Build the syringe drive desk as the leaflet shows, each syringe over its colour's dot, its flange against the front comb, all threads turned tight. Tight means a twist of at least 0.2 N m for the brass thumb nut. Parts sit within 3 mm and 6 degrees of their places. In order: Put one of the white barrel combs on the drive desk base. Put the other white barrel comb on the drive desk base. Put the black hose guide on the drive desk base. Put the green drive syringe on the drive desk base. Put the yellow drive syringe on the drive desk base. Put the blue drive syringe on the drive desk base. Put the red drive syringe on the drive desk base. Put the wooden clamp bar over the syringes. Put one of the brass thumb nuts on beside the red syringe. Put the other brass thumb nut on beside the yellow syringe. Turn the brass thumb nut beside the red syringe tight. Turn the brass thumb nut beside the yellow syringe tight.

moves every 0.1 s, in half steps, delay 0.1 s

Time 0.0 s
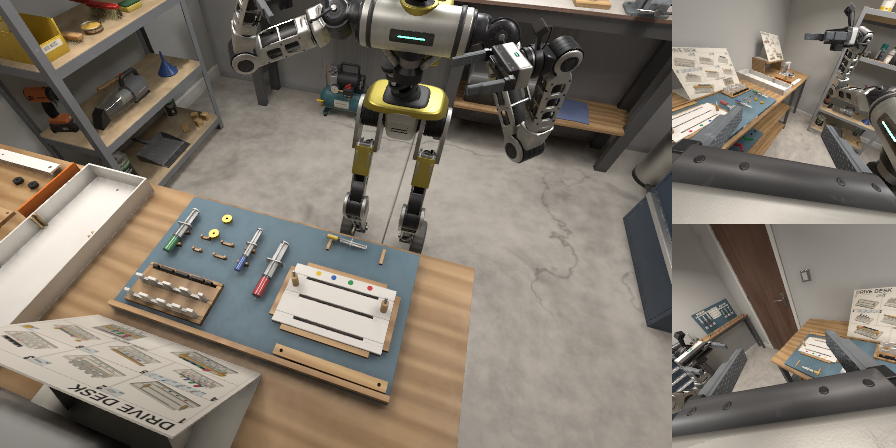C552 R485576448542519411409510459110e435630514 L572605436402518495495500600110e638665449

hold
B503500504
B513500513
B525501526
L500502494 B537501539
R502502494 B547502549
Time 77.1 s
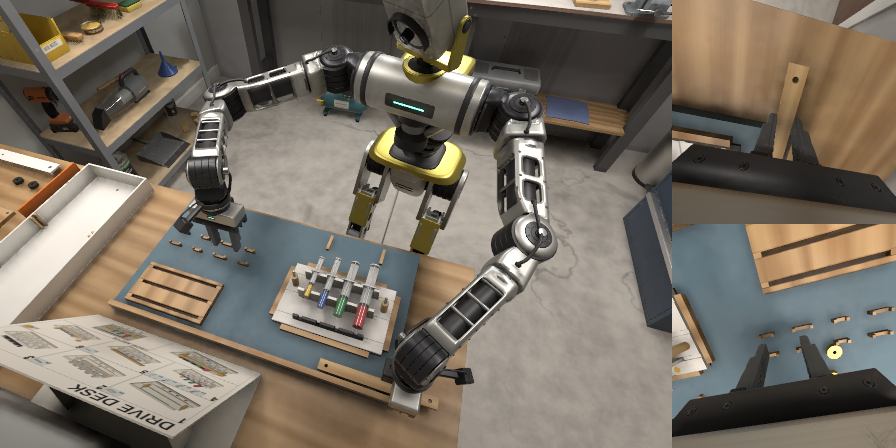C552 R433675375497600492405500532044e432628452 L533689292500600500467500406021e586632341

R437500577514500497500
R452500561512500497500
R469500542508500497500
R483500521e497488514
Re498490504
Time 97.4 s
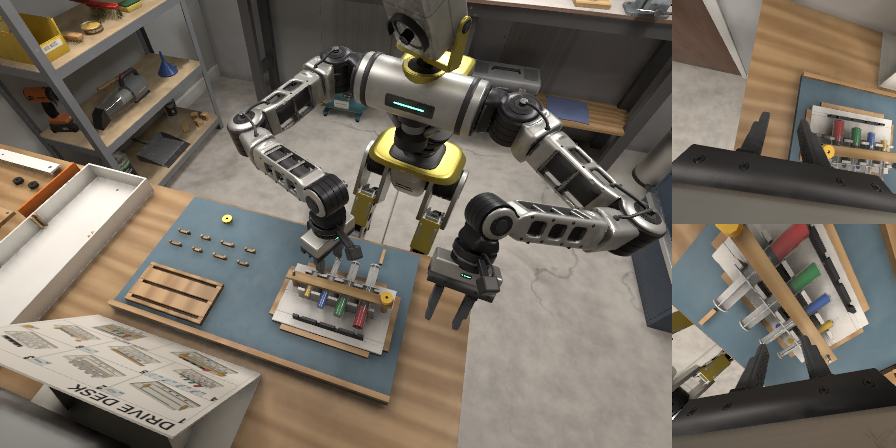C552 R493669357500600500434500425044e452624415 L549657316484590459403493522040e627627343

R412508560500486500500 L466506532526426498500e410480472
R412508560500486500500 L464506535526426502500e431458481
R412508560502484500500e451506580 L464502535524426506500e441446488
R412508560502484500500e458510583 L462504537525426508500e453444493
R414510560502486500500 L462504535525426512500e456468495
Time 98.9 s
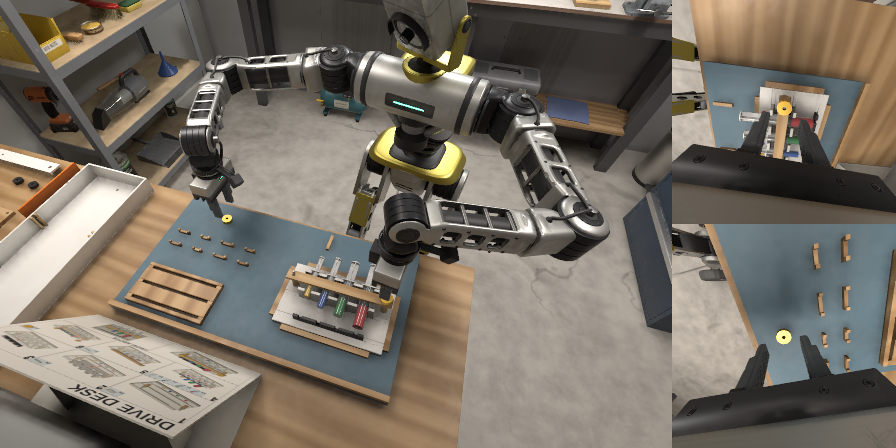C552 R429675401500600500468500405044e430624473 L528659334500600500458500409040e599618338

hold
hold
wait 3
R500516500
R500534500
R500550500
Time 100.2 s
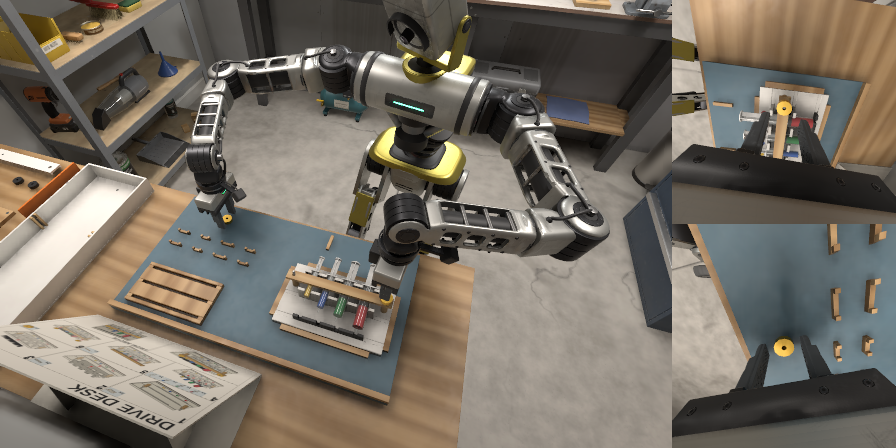C552 R428688401500600500468500405044e430628473 L528659334500600500458500409040e599618338

hold
R500500500500500500460
R500500500500500500460
R500500500500500500464
hold
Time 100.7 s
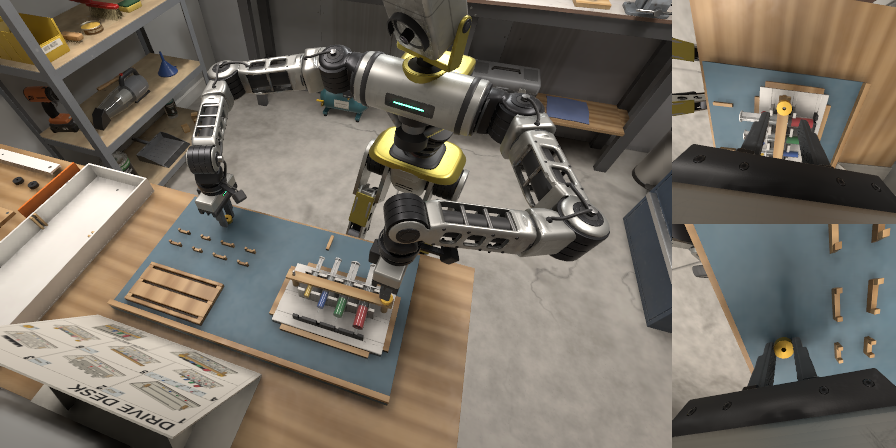C552 R428688401500600500468500405024e430628473 L528659334500600500458500409040e599618338

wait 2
R500476500
R502452498500498500500
R513438487500486500500
R528440472500468500500
R545454453500448500500
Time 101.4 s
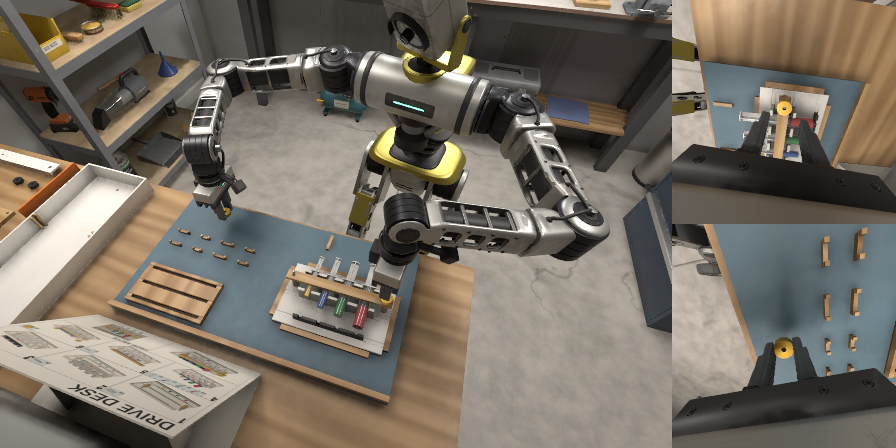C552 R431677398500600500480500402024e430625471 L528659334500600500458500409040e599618338

R558472440500434500500e500492438
R566484433500426500500
R569484429500422500500
R571486429500420500500
R569486429500418500500
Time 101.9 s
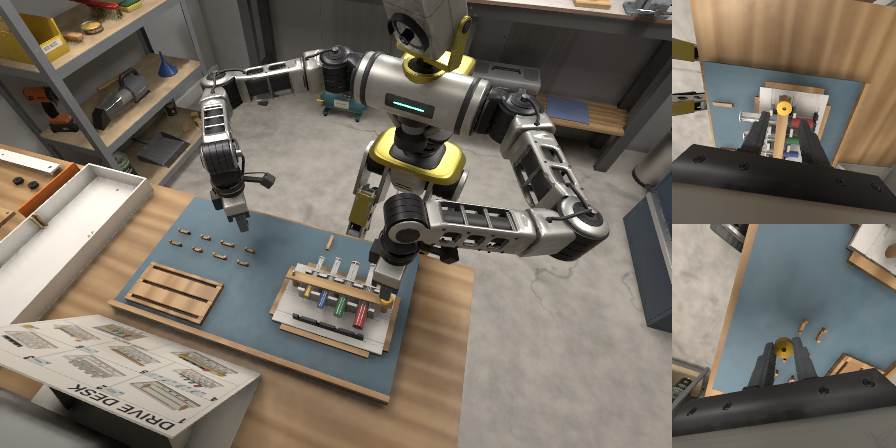C552 R449671381500600500547500412024e432624450 L528659334500600500458500409040e599618338

R569486429500418500500
R571484427500420500500
R571484427498420500500
R569486429498420500500
R567486431500422500500
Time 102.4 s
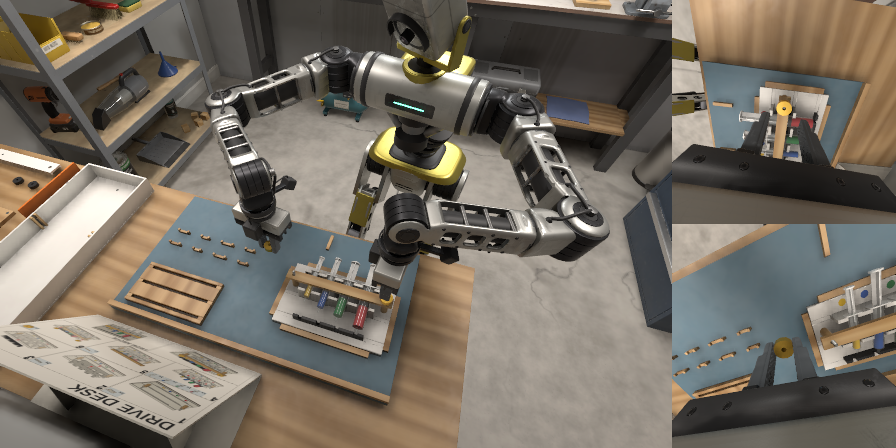C552 R468667361500600500595500469024e442622427 L528659334500600500458500409040e599618338

R564488437500428500500
R545502457498448500500
R522514476498472500500
R507514491500488500500
hold
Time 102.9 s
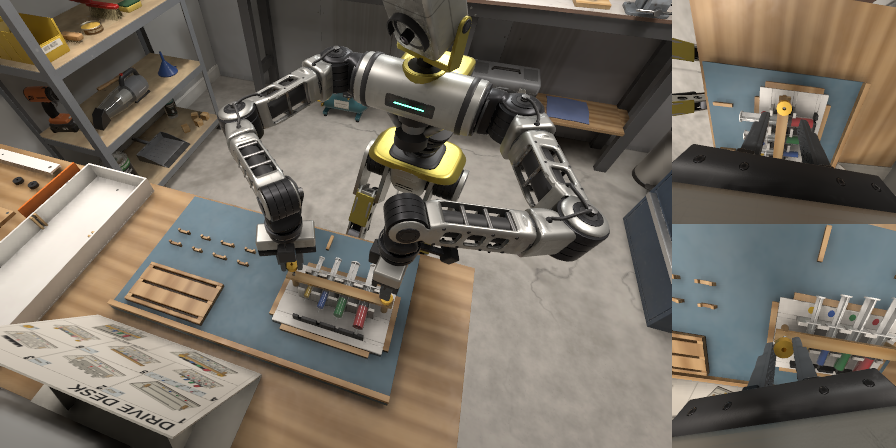C552 R478668351500600500600500509024e450622417 L528659334500600500458500409040e599618338

hold
hold
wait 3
R500508500 L502520500
R500514500500500498500 L502540500
R500518500 L502550500
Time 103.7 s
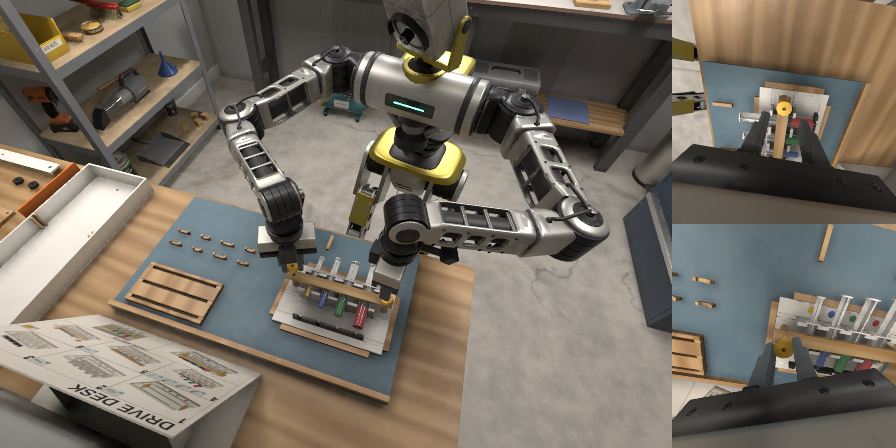C552 R478669351500600500600500509024e450623417 L529662334500600500458500409040e600620338

R498516500 L500548500
R500516500 L500542500
R500514500 L500532500
R500508500 L500516500
hold
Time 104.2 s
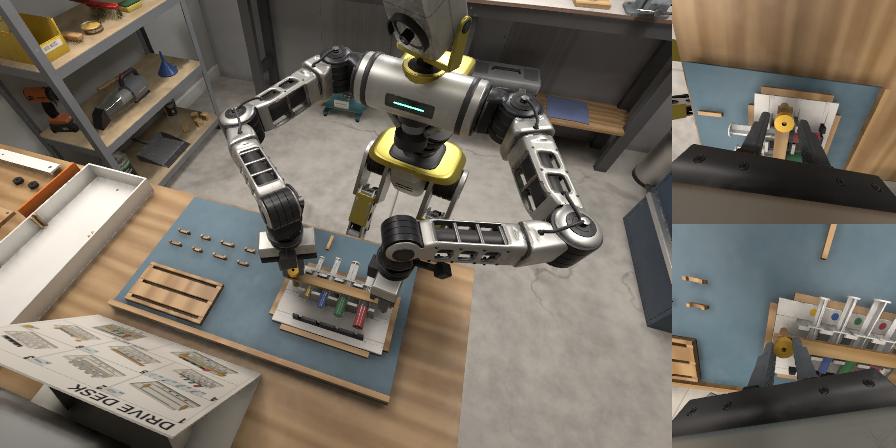C552 R478673351500600500600500509024e450624417 L529673334500600500458500409040e600624338

hold
L500500500500500500460
hold
hold
hold
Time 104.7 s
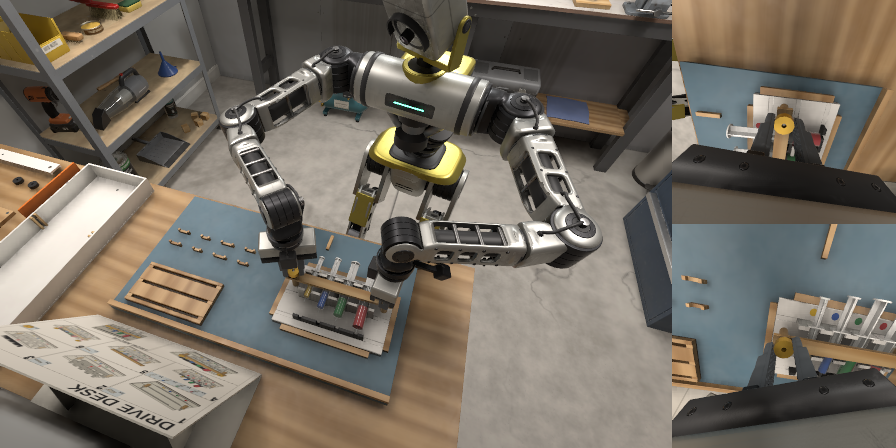C552 R478673351500600500600500509024e450624417 L528673334500600500458500409026e600624338

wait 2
R500504500500516500500 L500502500500514500500
R500504500500536500500 L500502500500536500500
R500504500500566500500 L500504500500568500500
R500504500500594500500 L500504500500594500500
R500504500500608500500 L500504500500606502500
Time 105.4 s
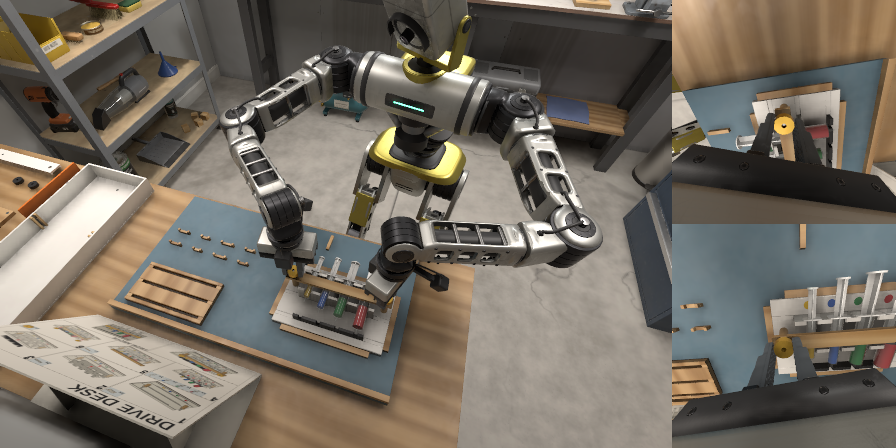C552 R478673351500600500593500464024e450625417 L528673334500600500422500438026e600624338

R500504500500612500500 L500504500500610502500
R500504500500612500500 L500504500500610500500
R500504498500610500500 L500504500500610500500
R502504498500610500500 L500504500500610500500
R502504498500612500500 L500504500500610500500
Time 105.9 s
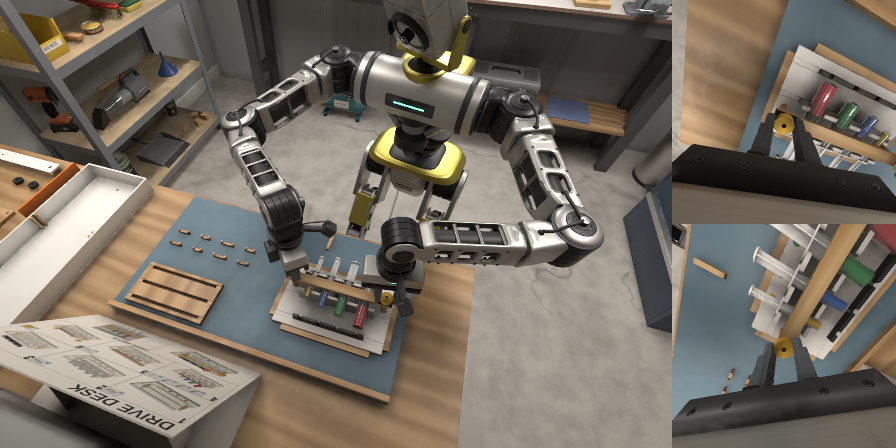C552 R478673351500600500517500402024e450626417 L529673334500600500406500535026e600624338

R502504498500612500500 L498504500500610502500e504494500
R500504498500612500500 L498504500500612502500
R500504498500612500500 L498504500500612500500
R500504498500612500500 L498504500500610500500
R502504498500610500500 L500502500500610502500
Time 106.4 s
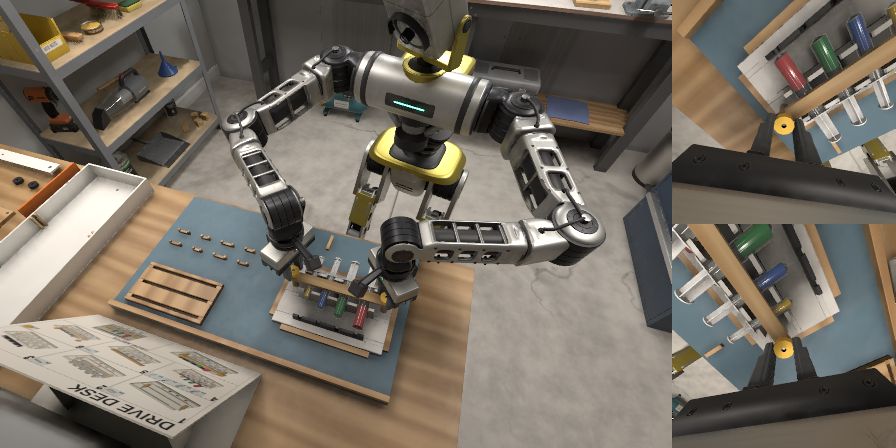C552 R478673351500600500424500435024e451628417 L529673334500600500482500598026e600622338

R502502498500610500500 L500502500500610500500
R500502498500612500500 L500502502500610500500
R500502498500612500500 L500502502502610500500
R500502498500610500500 L500502502502610500500
R500502498500610500500e504518502 L500502502500610500500
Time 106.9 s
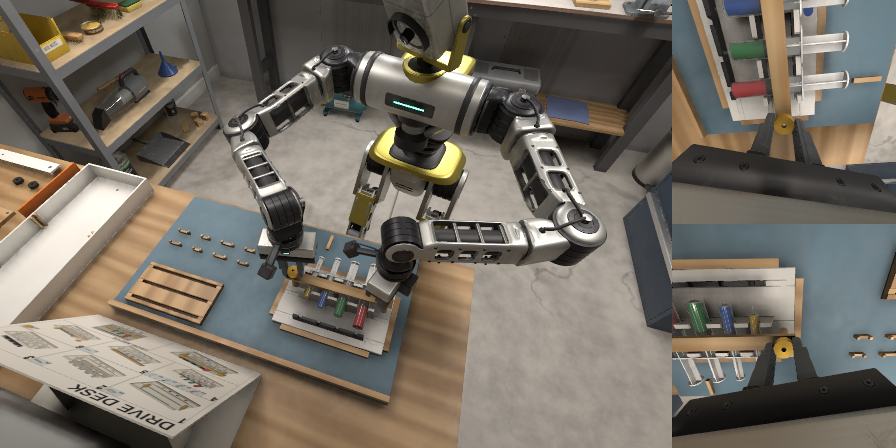C552 R478673351500600500405500531024e451630417 L528673334500600500575500566026e600622338

R500502498500612500500 L500502502500610500500
R500502500500612500500 L500502502500610500500
R500500500500612500500e498498502 L500500502500610500500
R500500500500612500500 L500500502500610500500
R500500500500610500500 L500500502500610500500
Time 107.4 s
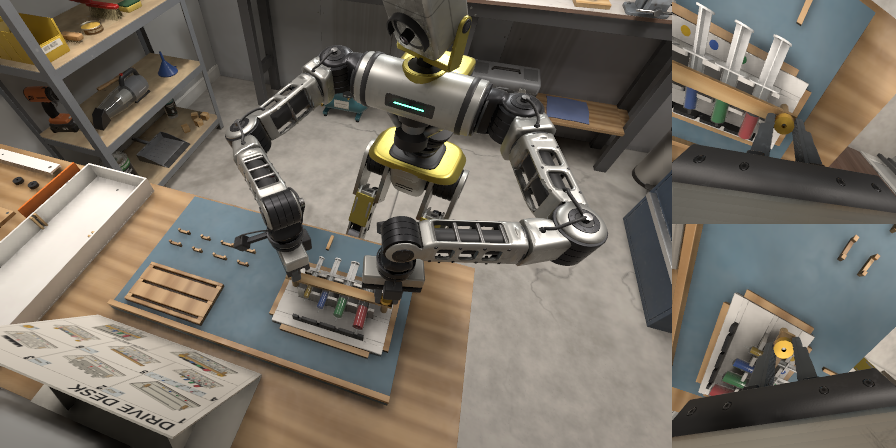C552 R478673351500600500479500598024e452632417 L528673334500600499595500470026e601621338

R500500500500610500500 L500500502500610500500
R500500500500610500500 L500500500500610500500e502492500
R500500500500602500500 L500500500500604500500
R500500500500564500500 L502500500500566500500
hold
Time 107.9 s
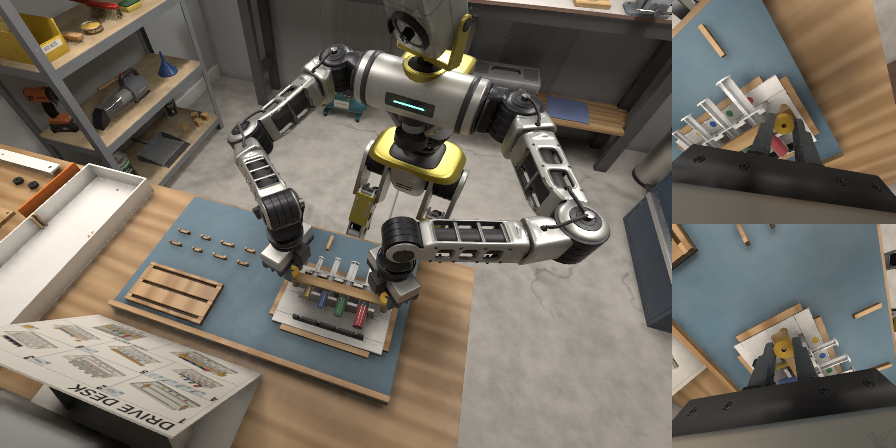C552 R478673351500600500562500578024e453634416 L528673334500600500536500407026e601620338

R500500500500504500500
hold
hold
R500500500500500500512
R500500500500492500500 L500500500500500498510
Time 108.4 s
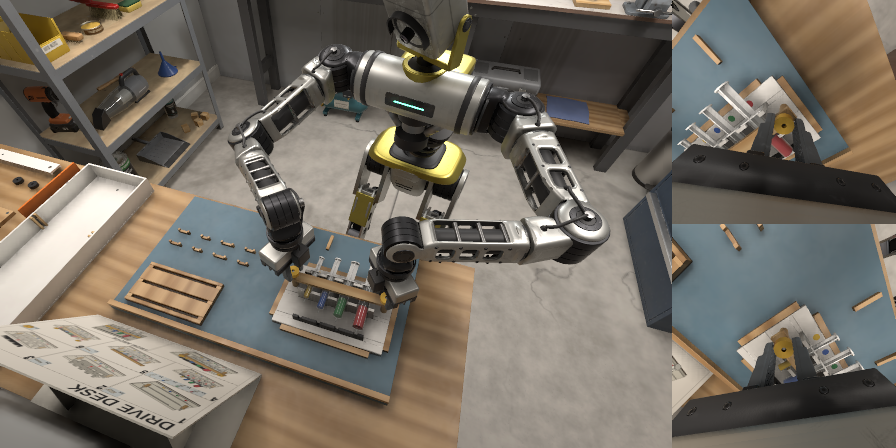C552 R478673351500600500564500577036e453634416 L528673334500600500535500406026e601620338

R500500500500456500500
R500500500500418500500 L500500500500490500500
R500500500500400500500 L500500500500454500500
R500500500500396500500 L500500500500418500500
R500500500500394500500 L500500500500400500500
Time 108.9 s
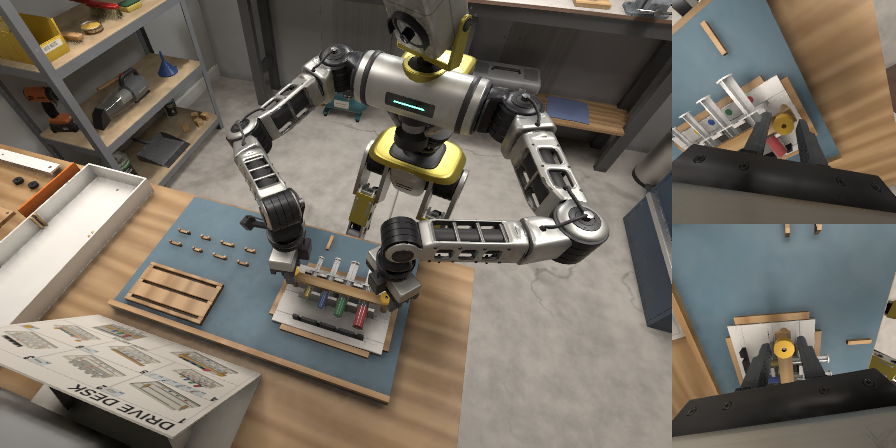C552 R478673351500600501498499600036e452632416 L529673334500600500562500422036e600621338

R500500500498394500500 L500500500500396500500
R500500500500396500500 L500500500500396500500
R500500500500396500500 L500500500500396500500
R500500500500396500500 L500500500500394500500
R500500500500396500500 L500500500500394500500e502498500
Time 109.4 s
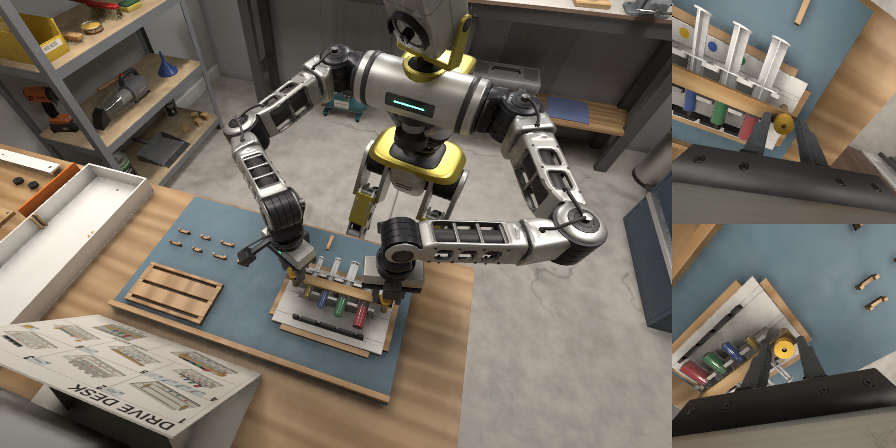C552 R478673351500600500416500554036e451629417 L529673334500600500600500508036e600622338

R500500500500394500500 L500500500500396500500
R500500500500394500500 L500500500500396500500
R500500500500396500500 L500500500500396500500
R500500500500396500500 L500500500500396500500
R500500500500396498500 L500500500500396500500
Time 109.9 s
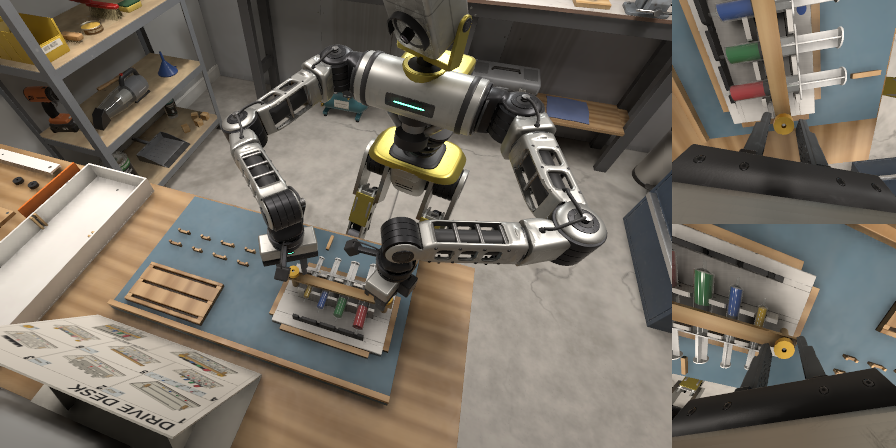C552 R478673351499600500408499460036e451627417 L528673334500600500549500587036e600622338

R500500500500396500500 L500500500500396500500
R500500500500396500500 L500500500500394500500
R500500500500396500500 L500500500500394500500e502498500
R500500500500396500500 L500500500500396500500
R500500500500394500500 L500500500500396498500
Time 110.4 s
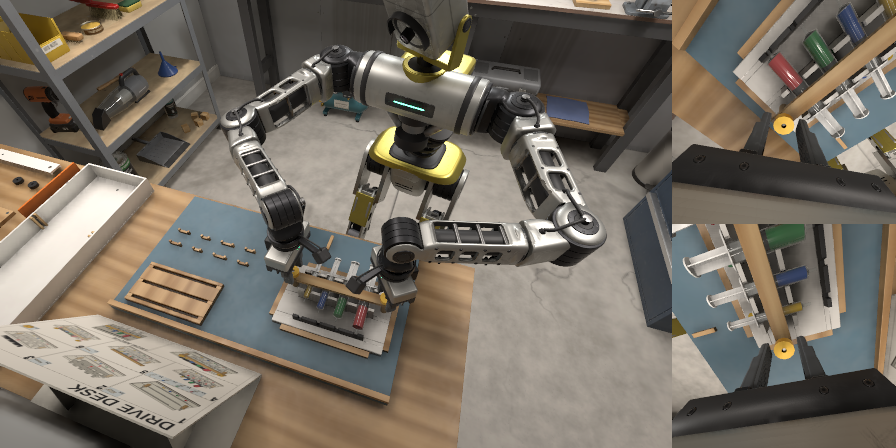C552 R478673351500600500482500402036e450625417 L528673334500600500454500589036e601622338

R500500500500394500500 L500500500500396498500
R500500500500396500500 L500500500500396500500
R500500500500396500500 L500500500500396500500
R500500500500396500500 L500500500500394500500
R500500500500396500500 L500500500500394500500
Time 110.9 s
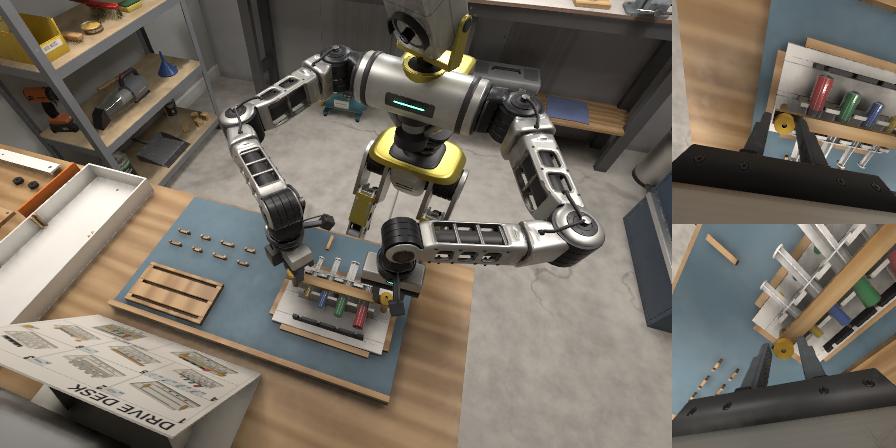C552 R478673351500600500572500431036e450623417 L529673334500600500401500511036e600624338

R500500500500396500500 L500500500500396500500e504498500
R500500500500396500500 L500500500500396500500
R500500500500402500500 L500500500500402500500
R500500500500438500500 L500500500500440500500
R500500500500478500464 L500500500500478500464
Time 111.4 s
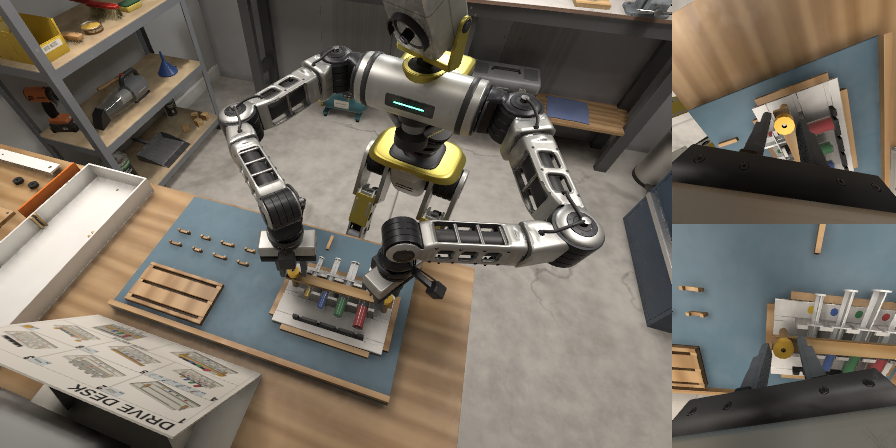C552 R478673351500600500600500509036e450623417 L529673334500600500426499433036e601624338

hold
hold
L500500500500502500500
R500500500500508500500 L500500500500510500500
R500500500500544500500 L500500500500546500500
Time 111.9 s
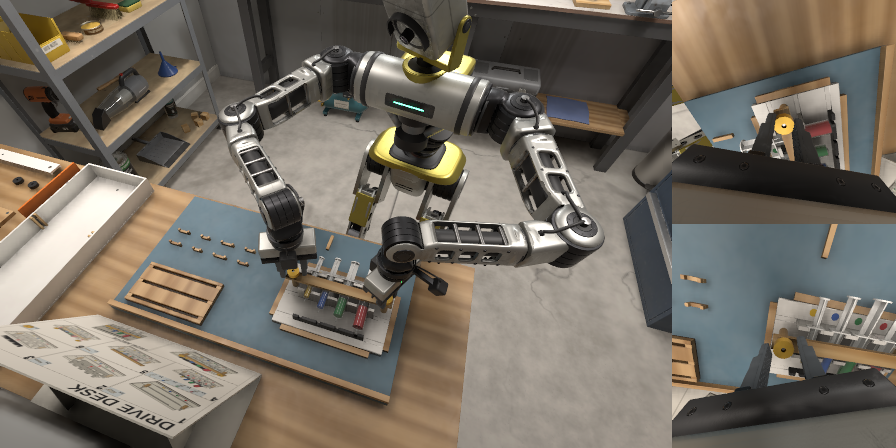C552 R478673351500600500600500508024e450623417 L528673334500600500425499434024e601624338

R500500500500582500500 L500500500500582500500
R500500500500600500500 L500500500500600500500
R500500500500604500500 L500500500500604500500
R500500500500606500500 L500500500500606500500
R500500500500606500500 L500500500500606500500
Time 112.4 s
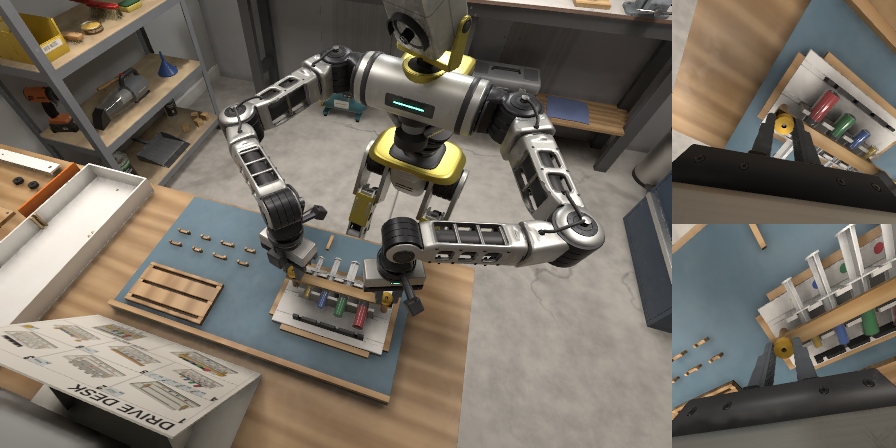C552 R478673351500600499569500428024e450623417 L528673334500600500401500516024e601623338

R500500500500604500500 L500500500500606500500
R500500500500604500500 L500500500500606500500
R500500500500604500500 L500500500500604500500
R500500500500604500500 L500500500500604500500
R500500500500606500500 L500500500500606500500
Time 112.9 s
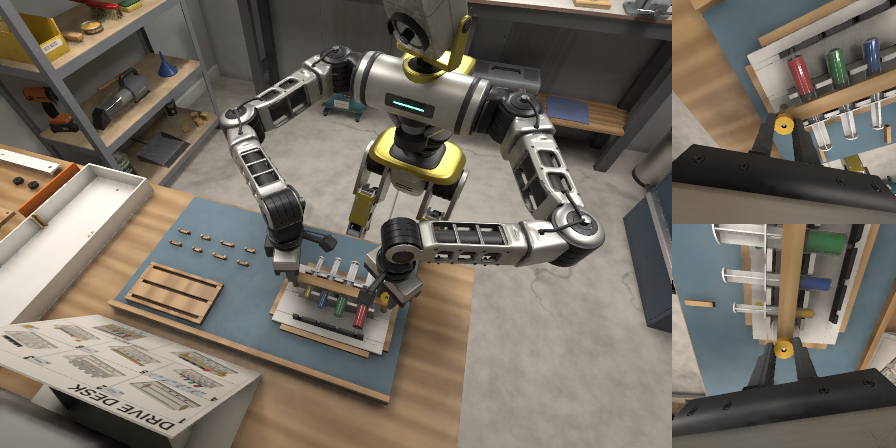C552 R478673351499600500479500402024e450625417 L528673334500600500459500591024e600623338

R500500500500606500500 L500500500500606500500
R500500500500604500500 L500500500500606500500e504492500
R500500500500604500500 L500500500500606500500
R500500500500606500500e502516502 L500500500500606500500
R500500500500606500500 L500502500500606502500
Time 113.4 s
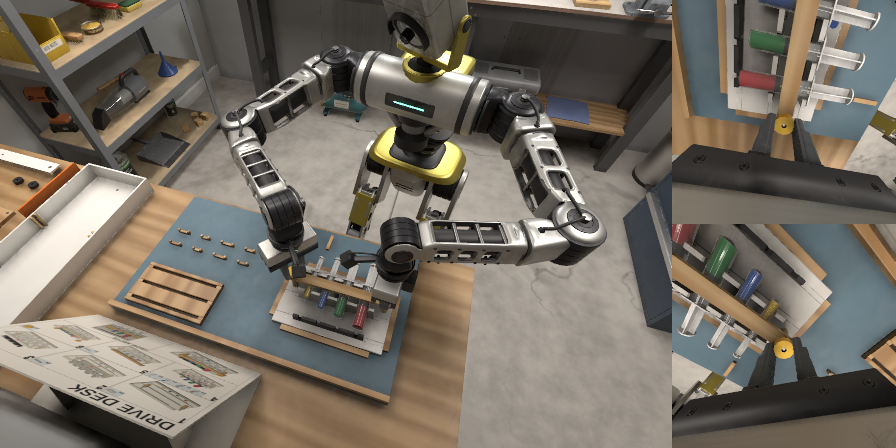C552 R478673351499600500407500464024e451627417 L528673334501600500554500584024e600622338

R500500498500604500500 L500502500500604502500
R500500498500604500500 L500502500500604500500
R500500500500604500500 L500502500500606500500
R500500500500604500500 L500502500500606500500
R500500500500604500500 L500502500500606500500
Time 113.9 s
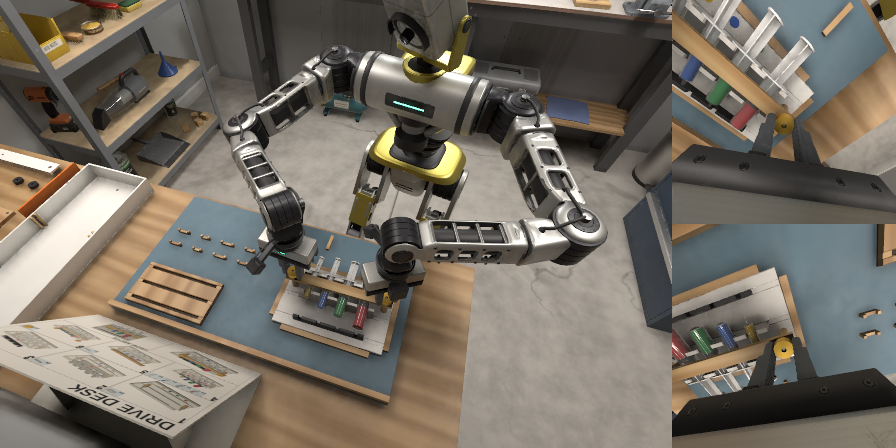C552 R478673351500600501418500557024e451629417 L528673334500600500600500501024e600621338

R500500500500606500500 L500502500500606500500
R500500500500606500500 L500502500500606500500
R500500500500604500500 L500502500500606500500
R500500500500604500500 L500502500500606500500
R500502500500604500500 L500502500500598500500
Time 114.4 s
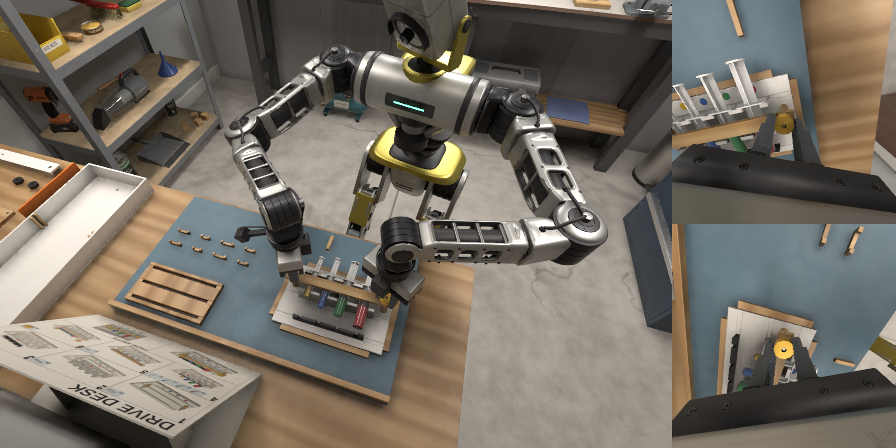C552 R478673351500600500502500600024e452631417 L528673334500600499556499417024e600621338

R500502500500604500500 L500502500500560500500
R500502500500598500500 L500502500500522500500
R500502500500562500500
R500500500500522500500
hold
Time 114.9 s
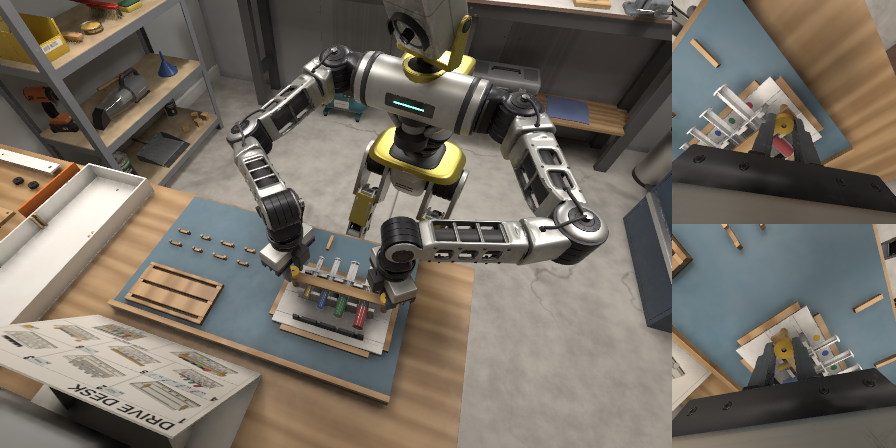C552 R478673351501600500563500577024e452633417 L529673334500600499531499405024e600621338

hold
R500500500500500500512 L500502500500498500512
R500500500500492500500 L500502500500490500500
R500500500500456500500 L500500500500456500500e502494500
R500500500500418500500 L500498500500418500500
R500500500500400500500 L500500500500398500500
